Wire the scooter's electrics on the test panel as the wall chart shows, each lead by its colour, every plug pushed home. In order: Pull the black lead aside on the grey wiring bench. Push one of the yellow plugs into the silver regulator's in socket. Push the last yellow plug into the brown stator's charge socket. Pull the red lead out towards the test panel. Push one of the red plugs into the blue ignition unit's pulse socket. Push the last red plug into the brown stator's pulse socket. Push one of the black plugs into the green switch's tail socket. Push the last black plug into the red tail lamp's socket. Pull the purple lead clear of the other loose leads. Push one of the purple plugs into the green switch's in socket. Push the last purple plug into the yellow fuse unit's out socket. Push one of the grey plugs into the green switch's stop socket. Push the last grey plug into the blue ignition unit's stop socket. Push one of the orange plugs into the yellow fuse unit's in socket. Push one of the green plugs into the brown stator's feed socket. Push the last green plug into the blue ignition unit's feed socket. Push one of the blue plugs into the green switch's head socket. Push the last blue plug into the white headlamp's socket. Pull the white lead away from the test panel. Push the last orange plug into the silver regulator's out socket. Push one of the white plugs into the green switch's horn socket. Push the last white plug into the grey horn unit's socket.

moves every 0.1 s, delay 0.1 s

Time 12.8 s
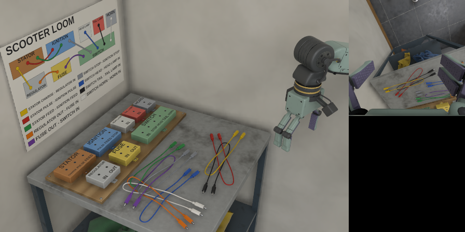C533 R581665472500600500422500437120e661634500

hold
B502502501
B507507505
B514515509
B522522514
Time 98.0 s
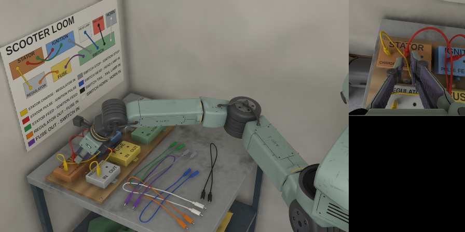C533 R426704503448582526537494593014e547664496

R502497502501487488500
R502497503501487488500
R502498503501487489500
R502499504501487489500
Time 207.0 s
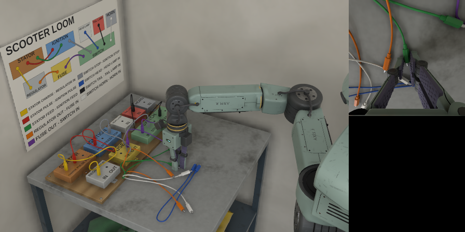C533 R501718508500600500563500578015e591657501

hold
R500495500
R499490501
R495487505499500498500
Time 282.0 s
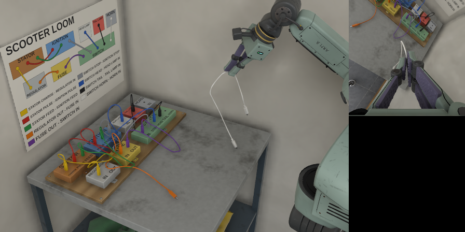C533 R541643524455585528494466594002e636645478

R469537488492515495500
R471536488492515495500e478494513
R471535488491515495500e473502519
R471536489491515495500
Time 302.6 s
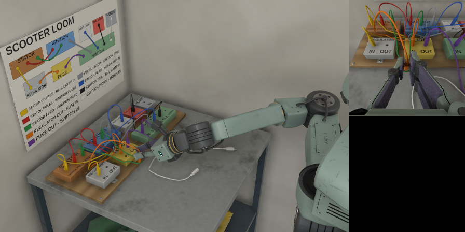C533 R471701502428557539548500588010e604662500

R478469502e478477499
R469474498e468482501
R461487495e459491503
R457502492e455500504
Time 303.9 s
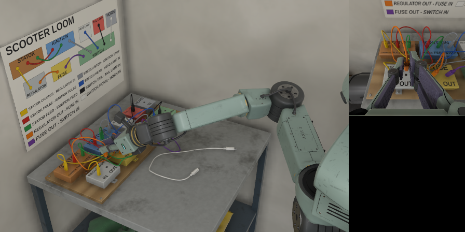C533 R447693499428558540548500588010e577655501

R500515500
R500514500
R500509499
hold
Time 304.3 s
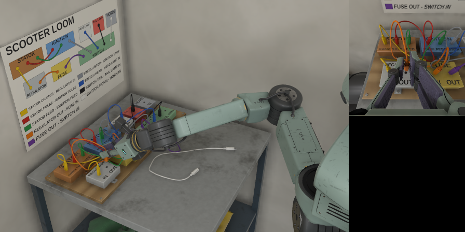C533 R447698499428558540548500588010e577658502

hold
hold
R500503501
R500506500
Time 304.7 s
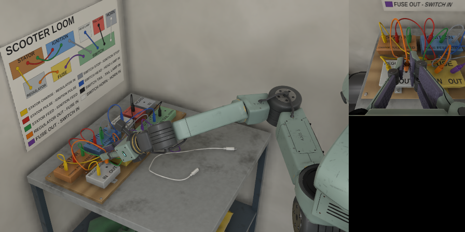C533 R447699499428558540548500588010e577659502

R500507500
R500507500
R500506500
R499506500
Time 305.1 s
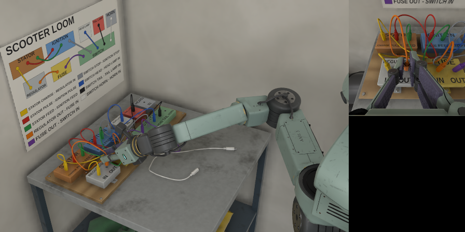C533 R447702499428557540548500588010e577661502

R499506500
R499505501
hold
R499506501
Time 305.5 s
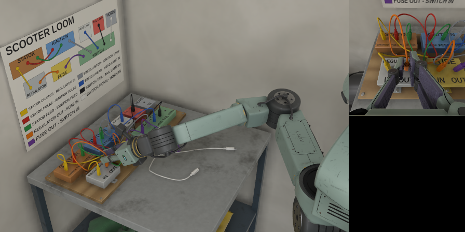C533 R447702499428557540548500588010e577662502

R499507501
R499509501e499501500
R499513501e498502500
R499517501
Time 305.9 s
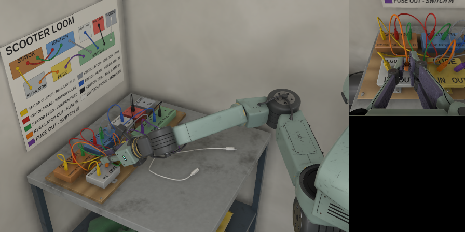C533 R447703498428556540548500588010e577662502

R499517501
R500515501
hold
hold
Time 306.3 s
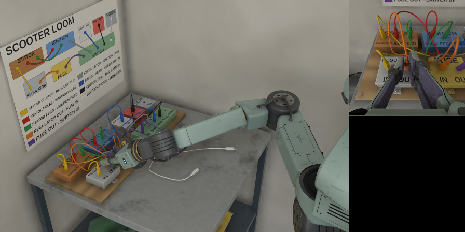C533 R447705498427556540548500588011e576663503

hold
R500506501
R500501501498500498510
R501500501499500498507
hold
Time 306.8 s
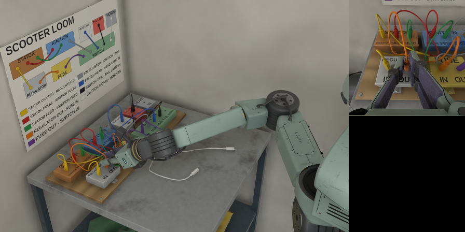C533 R447705498428557539548500588012e576663502

R500499500500500500500
hold
hold
hold
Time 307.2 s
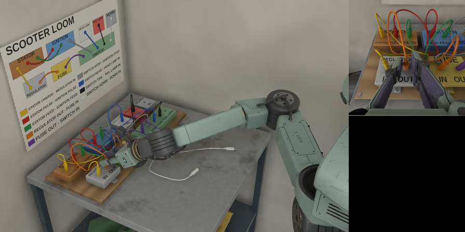C533 R447705499428557539548500588017e576663502

R510489494
R521477488500500499500
R530468487498498495500
R534467489497496490500
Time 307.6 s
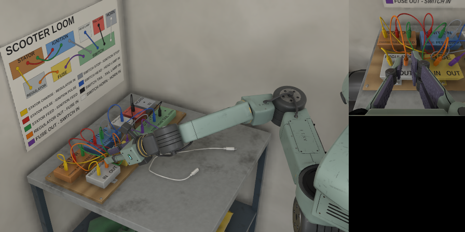C533 R453699495429558539548500588017e580659502

R542477499496495486500
R549491511495494485500
R552500520494493484500
R551505524494493483500
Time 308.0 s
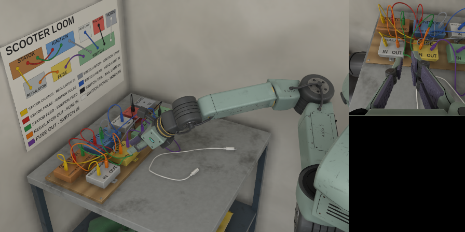C533 R472690497439573530540496591017e595648498

R549507523495493483500
R550509524495493483500
R550509524494493483500
R550509524494493483500
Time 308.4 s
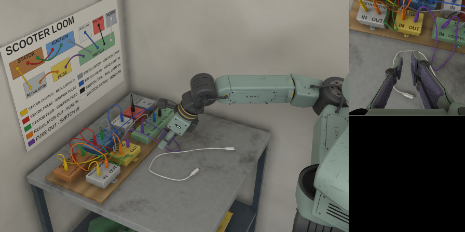C533 R493693508457588519529494595017e609648494

R550509524495493482500
R550508524495493482500
R550508524495494483500
R551510525495494483500
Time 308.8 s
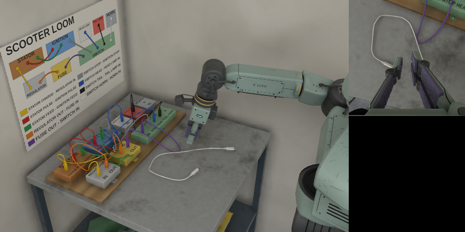C533 R515697518479597508518496598017e615649493

R550511523495494484500
R549514523495494485500
R541518519497496490500
R532523515498498494500
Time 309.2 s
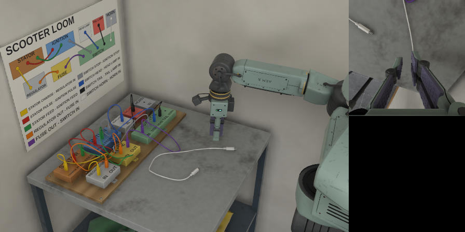C533 R535702528499600500509500600017e618649491

R519523509499499496500
R508520503
R502512500
hold
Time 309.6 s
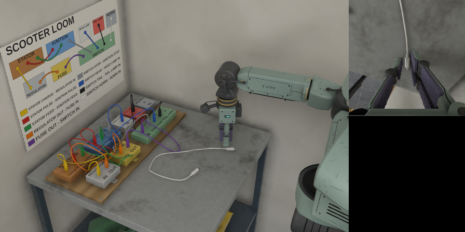C533 R542711532504600499507501600017e621652491

hold
hold
R500506501501501500500
R500511501501502500500
R500512501
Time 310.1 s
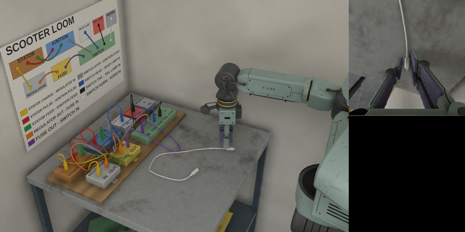C533 R542712532504600500508500600017e621653491

R499510500
R500508500
R500505500
R500503500
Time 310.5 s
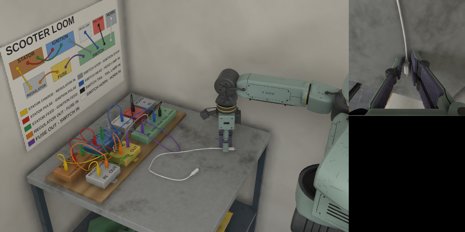C533 R542717532504600500509500600017e621655492

hold
hold
R500501500499500500482
hold
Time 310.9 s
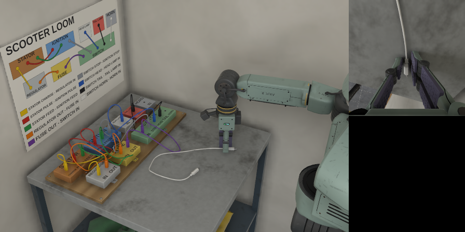C533 R542717532504600500509499600017e621655492

hold
R500501499500500500500
hold
hold
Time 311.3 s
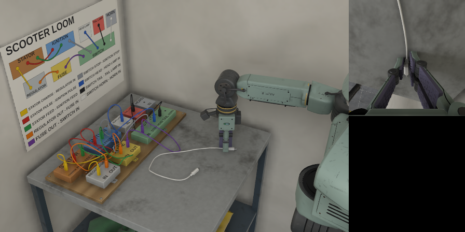C533 R542718532503600500509500600010e621656492

hold
hold
R494486505501501503500
R487471512502503506500
R479464519503504511500
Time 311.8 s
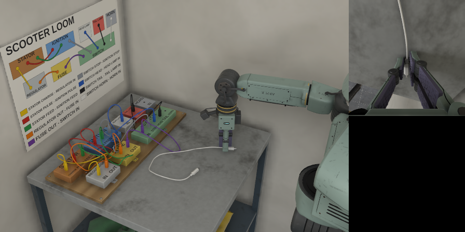C533 R541715533502600500510499600010e621655492

R472466526505505515500
R468472530506507517500
R467479530506507517500
R468481530506507517500
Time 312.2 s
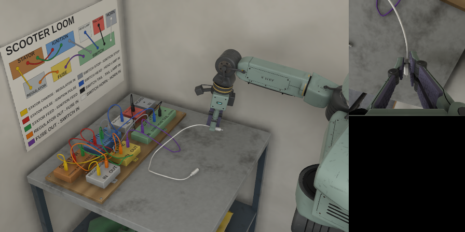C533 R530701543482598507518497598010e618654493

R468483530506507518500
R469483530506507518500
R470484529506507518500
R469484529507507518500
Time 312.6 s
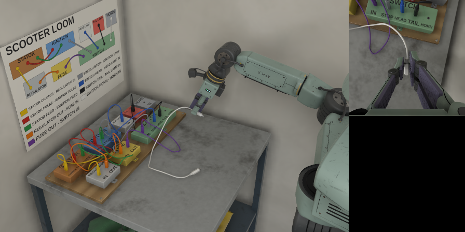C533 R516693556459590517529496596010e614658496

R468485530507507518500
R467487530506507518500
R466491532506508518500
R465499532507508518500
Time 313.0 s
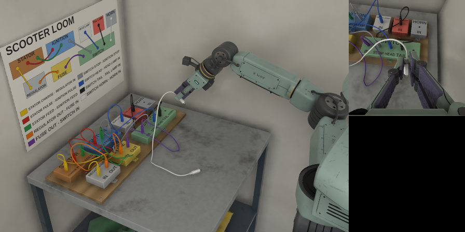C533 R502687568440575528540497592010e609664499

R466509530506507516500
R475523522504504510500
R485533513
R494531505
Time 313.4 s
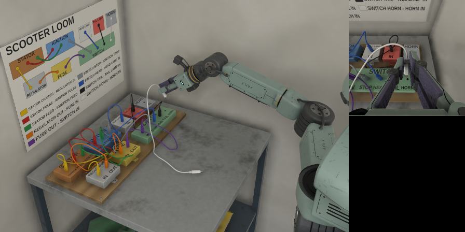C533 R488690581429558539548500588010e601673502

R498524501
R500513500
R501505500
hold
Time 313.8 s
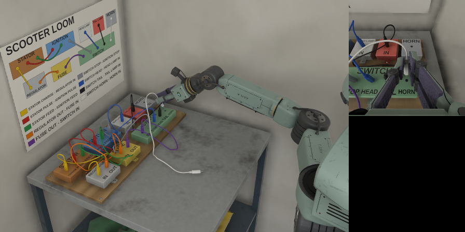C533 R486700582428557540548500588010e600679502

hold
R501503500
R503506499
R504507498
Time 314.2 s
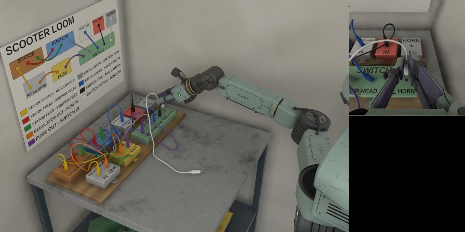C533 R487701582428558540548500588010e601679502

R503506498
R502505498
R503507498
R505507497
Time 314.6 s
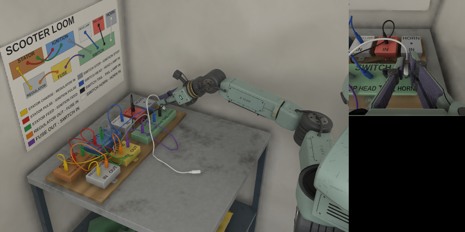C533 R488703581428556540548500588010e602681502

R507506496
R509506496
R509506495
R509507495
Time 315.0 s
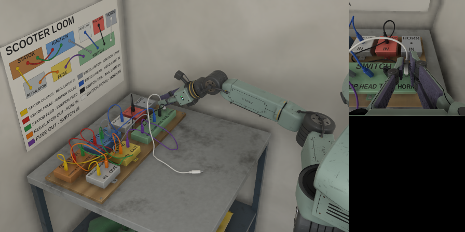C533 R489702581427555541548499588011e605681501

R507505496
R504506498
R500507500
R499510501
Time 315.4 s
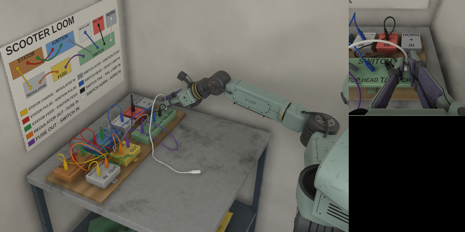C533 R491703579428556540548500587009e607681500

R499513501
R499515501
R499517501
R499514501
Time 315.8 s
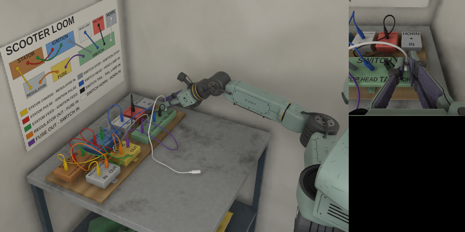C533 R491704579428556540548500588009e607682500

R499515501
hold
R499516501
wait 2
R499508501
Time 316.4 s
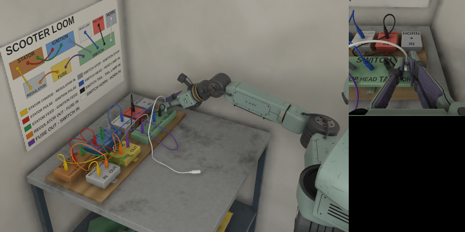C533 R491704579427555541548499588009e607683500

R499502501498500498510
R499500501498500498508
hold
hold
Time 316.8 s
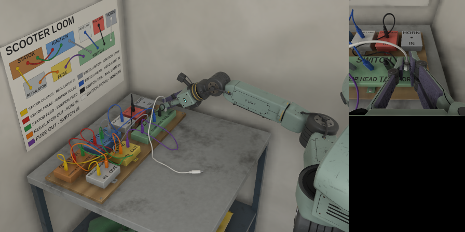C533 R491705580428557539548500588013e606682501

hold
hold
R510490494
R520479489500499498500
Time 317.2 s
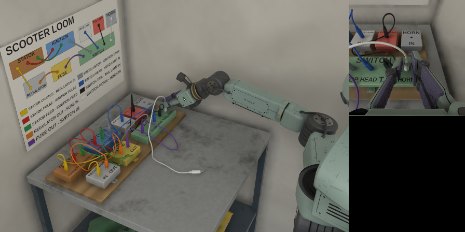C533 R491704580428558539548500588017e606681501

R527469485499496493500
R526468480497493488500
R521477470496492485500
R514490461496492484500
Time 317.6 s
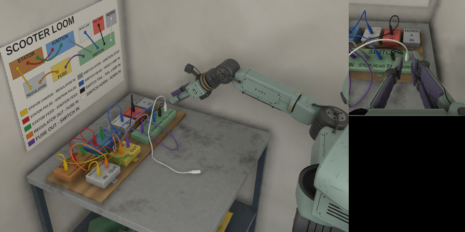C533 R501693573432565535544497590017e613672498

R510500458496492484500
R507505457495491484500
R504507458495491484500
R503508459496491484500
